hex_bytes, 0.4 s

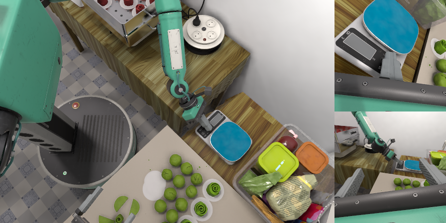R -142 658 -6, 57 7 82, 81 -23 -55, 110. L 160 873 273, 60 59 -54, -41 -36 -84, 0. Camera 906, 0 93 36, 100 0 0

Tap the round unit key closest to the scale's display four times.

8057F97FD80080080000073D79C88C800800800FF2
